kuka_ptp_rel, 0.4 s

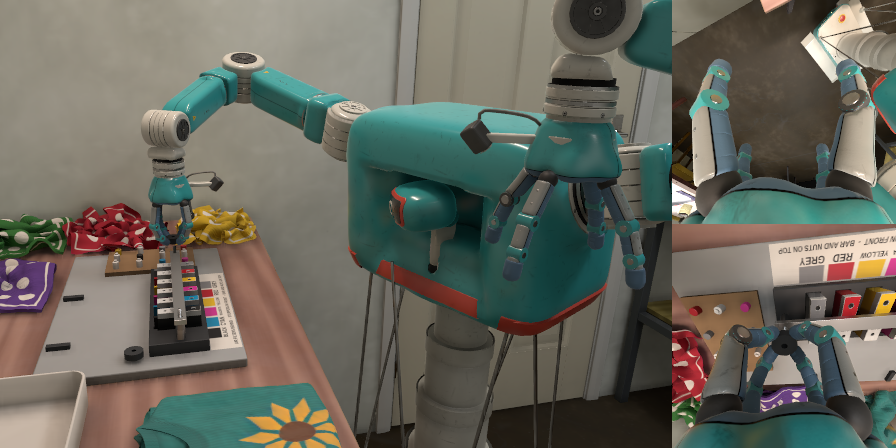R joints 89 102 -95 121 -80 74 -163, 354 -444 106, -2 -1 -100, 96 29 -2, 21, tips 0 -16 122, 17 0 123, 0 18 122, -17 0 122. L joints 100 94 -61 124 -57 104 -32, 316 333 301, 1 1 -100, 0 -100 -1, 126, tips 0 73 123, 73 0 123, 0 -73 123, -73 0 123. Torso joints 379. Base. Camera 817 598 488, -62 -73 -30, -77 64 3

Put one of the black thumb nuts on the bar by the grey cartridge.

R: PTP_REL {A1 -0.45, A2 0.21, A3 0.03, A4 0.07, A5 0.20, A6 -0.57, A7 -2.83}
R: GRIP(5.8)
